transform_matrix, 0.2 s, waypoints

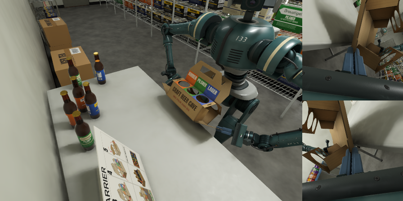R 260 -173 830, 45 88 -12, 58 -39 -71, 1. L 258 194 827, 47 -87 -13, -58 -42 70, 1. Base. Camera 855 501 1507, -39 -65 -65, -86 51 1
right matrix: 0.674 0.585 0.452 0.260 -0.250 -0.395 0.884 -0.173 0.695 -0.709 -0.120 0.830; gripper: 0.001
left matrix: 0.669 -0.577 0.468 0.258 0.251 -0.417 -0.873 0.194 0.699 0.702 -0.134 0.827; gripper: 0.001
base: 0.000 0.000 0.000

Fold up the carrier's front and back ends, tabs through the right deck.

right matrix: 0.761 0.484 0.433 0.284 -0.263 -0.379 0.887 -0.175 0.593 -0.789 -0.161 0.849; gripper: 0.000
left matrix: 0.755 -0.483 0.444 0.283 0.258 -0.403 -0.878 0.193 0.603 0.777 -0.180 0.846; gripper: 0.000
